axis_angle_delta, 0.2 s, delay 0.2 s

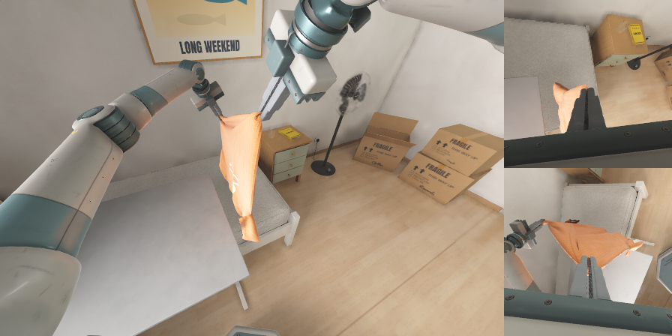R 519 15 627, 46 34 -82, -70 -43 -57, 5. L 919 237 433, 50 -18 -85, 44 -79 42, 3. Base. Camera 142 9 781, 76 7 -65, 9 -100 0

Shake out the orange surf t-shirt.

right position: -0.1 0.0 -4.7; rotation: 0.62 0.64 0.45 0.1; gripper: 0.3
left position: 0.1 0.1 -4.9; rotation: 0.13 -0.99 0.08 0.3; gripper: 0.0
base: 0.0 0.0 0.0
